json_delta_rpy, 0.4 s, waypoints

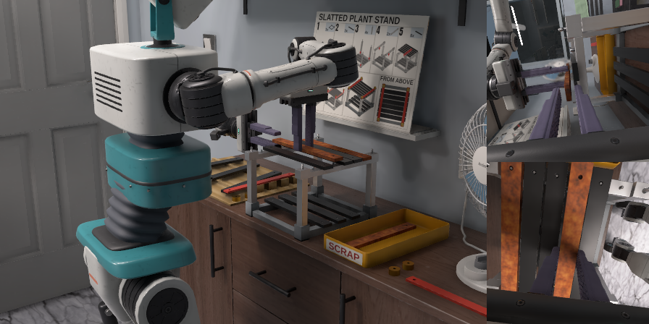R 471 8 208, 0 0 -100, -100 -7 0, 29. L 464 135 200, 7 -100 0, 0 0 -100, 24. Base. Camera -528 -1361 642, 49 83 -27, 86 -51 -2

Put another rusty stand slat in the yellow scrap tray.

{"right": {"position": {"x": 0.9, "y": -0.1, "z": 6.0}, "grip": 0.15}, "left": {"position": {"x": -1.7, "y": 20.3, "z": -0.1}, "rotation": {"roll": -0.1, "pitch": 0.0, "yaw": 0.0}}}
